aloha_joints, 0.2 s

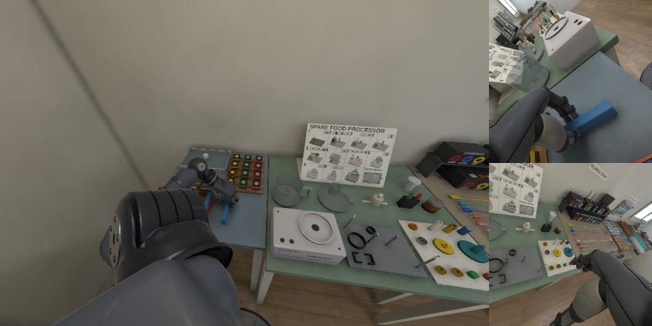R joints 82 41 -59 113 -121 100 -120, 542 -155 352, 0 0 -100, 100 0 0, 96, tips 15 -12 123, 21 106 124, 4 106 125, -13 107 122, -28 104 102. L joints -32 32 43 109 78 -83 -64, 286 457 46, 0 0 -100, -72 69 0, 14, tips 15 -32 124, 24 -61 125, 6 -61 125, -10 -40 60, -21 -40 54. Torso joints 761. Base. Head 54 41. Camera 99 68 660, 44 61 -66, 81 -59 0
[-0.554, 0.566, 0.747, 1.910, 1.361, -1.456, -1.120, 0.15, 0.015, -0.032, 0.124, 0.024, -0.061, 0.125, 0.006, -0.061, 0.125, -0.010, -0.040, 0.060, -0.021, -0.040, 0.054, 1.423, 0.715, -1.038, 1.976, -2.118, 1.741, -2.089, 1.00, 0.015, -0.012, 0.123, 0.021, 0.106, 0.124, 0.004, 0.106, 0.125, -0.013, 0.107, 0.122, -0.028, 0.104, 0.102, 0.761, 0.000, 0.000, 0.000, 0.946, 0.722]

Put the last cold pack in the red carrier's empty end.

[-0.554, 0.567, 0.749, 1.911, 1.362, -1.457, -1.118, 0.01, 0.016, -0.046, 0.120, 0.023, -0.052, 0.123, 0.006, -0.054, 0.122, -0.010, -0.041, 0.057, -0.021, -0.041, 0.052, 1.423, 0.715, -1.038, 1.976, -2.118, 1.741, -2.089, 1.00, 0.015, -0.012, 0.123, 0.021, 0.106, 0.124, 0.004, 0.106, 0.125, -0.013, 0.107, 0.122, -0.028, 0.104, 0.102, 0.761, 0.000, 0.000, 0.000, 0.945, 0.722]
